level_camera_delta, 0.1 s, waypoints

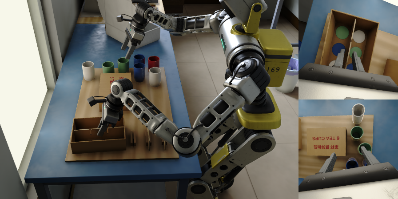R -98 688 1256, -41 91 -12, -28 -1 96, 77. L -172 803 855, -42 91 -4, -11 0 99, 24. Base. Camera 860, 1 61 79, 100 -1 0

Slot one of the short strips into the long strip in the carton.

R499500499499500501500 L500480500500502500500 B500500500
